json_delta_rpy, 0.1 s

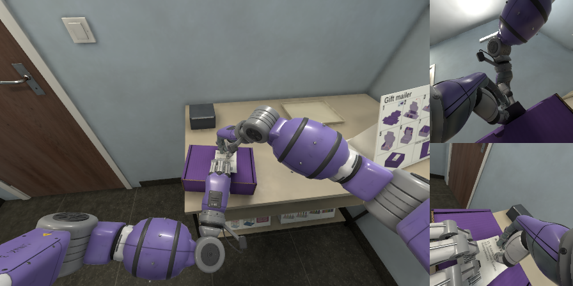R 539 3 910, 0 0 -100, 78 63 1, 14, tips 15 33 124, 21 61 125, 4 62 125, -12 61 122. L 454 3 929, 93 -5 -38, -38 2 -93, 18, tips 14 -30 125, 21 -63 125, 4 -63 125, -12 -64 122. Base. Camera 148 7 1358, 70 6 -71, 9 -100 0

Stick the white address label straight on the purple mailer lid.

{"right": {"grip": 0.19}}
